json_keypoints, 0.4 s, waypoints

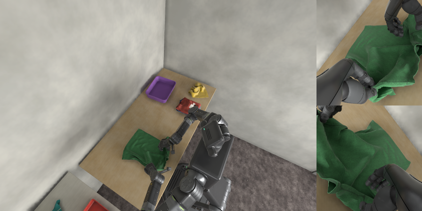R 296 -40 43, -13 -6 -99, 91 38 -15, 36, tips 15 21 124, 21 72 125, 4 72 125, -13 73 122, -28 75 109. L 292 169 72, 0 0 -100, -87 50 0, 0, tips 16 -38 126, 22 -52 126, 6 -51 127, -13 -47 122, -27 -49 109. Base. Camera 76 456 1383, 30 -52 -80, -87 -50 0
{"right": {"points": [311.9, -33.2, 161.4, 270.1, -50.8, 46.9, 321.5, -29.4, 38.6], "thumb": [14.9, 21.1, 124.4], "index": [21.0, 72.4, 125.5], "middle": [4.1, 72.3, 125.3], "ring": [-12.8, 73.1, 121.9], "little": [-27.8, 74.9, 109.3]}, "left": {"points": [292.0, 168.9, 192.4, 283.7, 173.6, 72.4, 301.0, 163.7, 72.5], "thumb": [16.2, -38.0, 125.5], "index": [21.7, -51.9, 126.1], "middle": [5.8, -51.1, 127.1], "ring": [-12.6, -47.0, 121.8], "little": [-27.1, -49.1, 109.3]}, "base": [0.0, 0.0, 0.000]}

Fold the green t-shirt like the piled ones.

{"right": {"points": [310.0, -34.3, 150.5, 268.8, -51.3, 35.6, 319.8, -30.1, 27.7], "thumb": [15.0, 21.0, 124.4], "middle": [4.1, 72.3, 125.2], "ring": [-12.7, 73.2, 121.9], "little": [-27.8, 75.1, 109.3]}, "left": {"points": [292.1, 168.9, 192.4, 283.8, 173.6, 72.4, 301.1, 163.7, 72.5], "thumb": [19.4, -74.9, 106.8], "index": [18.8, -30.7, 116.1], "middle": [4.5, -38.9, 120.1], "ring": [-12.6, -47.7, 121.8], "little": [-27.5, -49.3, 109.3]}, "base": [0.1, -0.1, 0.000]}
